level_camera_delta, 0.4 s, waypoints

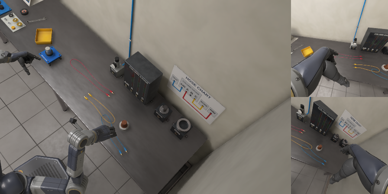R -108 1158 374, 0 100 0, 78 0 63, 96, tips 15 -12 123, 21 106 124, 4 106 125, -13 107 122, -28 104 102. L -551 1182 805, 56 80 -21, -31 -3 -95, 72, tips 15 12 123, 15 -105 124, 6 -44 79, -10 -39 71, -22 -38 65. Base. Camera 1607, 9 88 47, 99 -10 0

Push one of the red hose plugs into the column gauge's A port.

R501499502504502500500 L498509502500502499482t500486501i500512501m500501496r500499495l501499494
